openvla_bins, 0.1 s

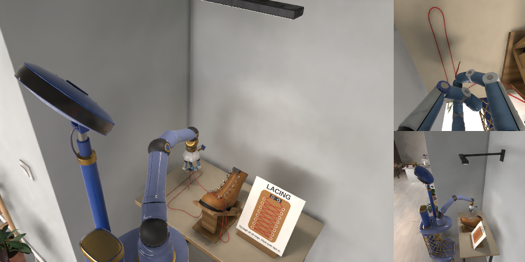R -32 221 1811, -2 83 56, 23 55 -80, 11, tips 0 27 98, 6 -1 134, -7 0 134. Base. Camera 2174, 2 -82 -57

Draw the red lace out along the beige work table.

130 135 124 128 128 128 13 128 128 128 128 128 128 128 128 128 128 128 128
